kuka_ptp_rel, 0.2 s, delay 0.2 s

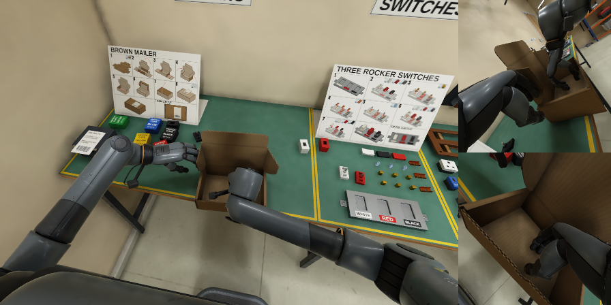R joints 31 23 -72 98 11 -73 63, 456 48 843, -15 -7 -99, 95 28 -16, 32, tips 17 22 124, 26 70 125, 6 71 125, -15 72 121. L joints -5 37 -3 108 93 -60 -67, 494 209 928, 24 -41 -88, -37 80 -48, 32, tips 17 -22 124, 26 -69 124, 6 -72 125, -15 -72 121. Torso joints 766. Base. Head 10 52. Camera 120 12 1514, 61 11 -79, 17 -98 0

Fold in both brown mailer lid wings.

R: PTP_REL {A1 0.04, A2 -0.05, A3 0.01, A4 -0.12, A5 0.07, A6 0.05, A7 -0.04}
R: GRIP(41.3)
L: PTP_REL {A1 -1.83, A2 -1.12, A3 -1.24, A4 2.43, A5 -5.37, A6 3.86, A7 4.64}
L: GRIP(33.8)
L: SET_index({index_x 0.1, index_y -1.0, index_z 0.8})
